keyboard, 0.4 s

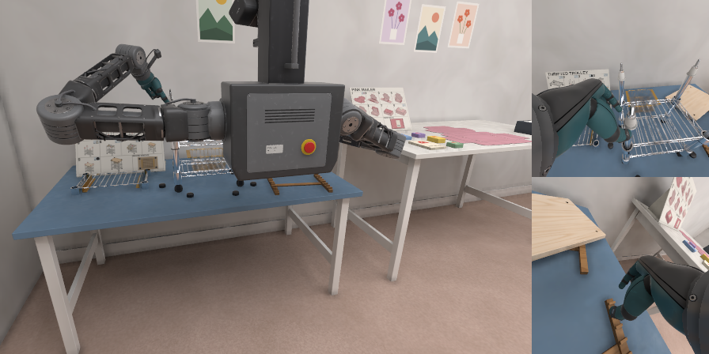R 252 434 1461, 0 100 1, 55 -1 84, 25, tips 15 19 124, 15 75 126, 6 44 74, -10 40 66. L -397 128 1224, 47 85 24, 46 0 -89, 25, tips 15 -19 125, 15 -74 126, 6 -43 74, -10 -40 66. Base. Camera 529, 1 34 94, 100 -2 0

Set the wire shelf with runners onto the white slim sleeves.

R> x1 L> a25 r24 s75 q2 j1
